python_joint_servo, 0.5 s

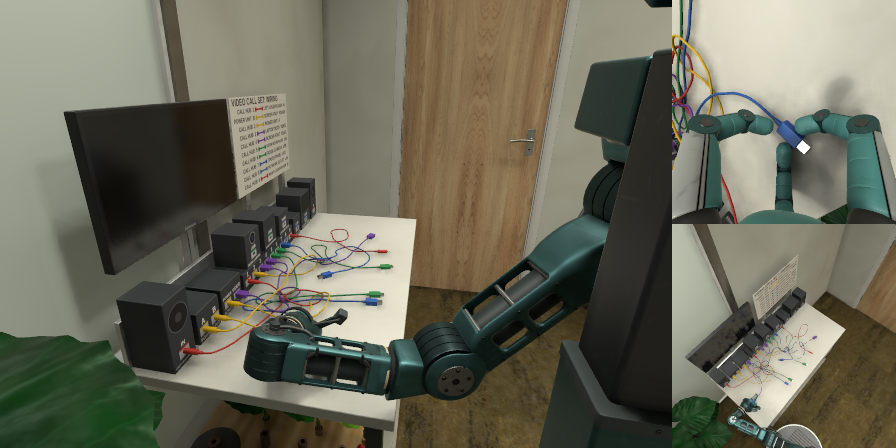R joints -107 40 65 -74 -107 -100, 113 495 9, 51 3 -86, -86 -5 -52, 28, tips 0 -22 136, 19 11 137, -20 11 136. Torso joints 547. Base. Camera -477 283 535, 91 22 -35, 23 -97 -1
arm.servo_j([-1.863, 0.691, 1.128, -1.295, -1.872, -1.738])
arm.gripper.move(0.028)
arm.move_thumb(0.000, -0.022, 0.136)
arm.move_index(0.019, 0.011, 0.137)
arm.move_middle(-0.020, 0.011, 0.136)
torso.move(0.547)
base.move(0.000, 0.000, 0.000)

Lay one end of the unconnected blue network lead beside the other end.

arm.servo_j([-1.893, 0.727, 1.188, -1.333, -1.925, -1.828])
arm.move_thumb(0.000, -0.023, 0.137)
arm.move_index(0.019, 0.011, 0.136)
arm.move_middle(-0.020, 0.012, 0.136)
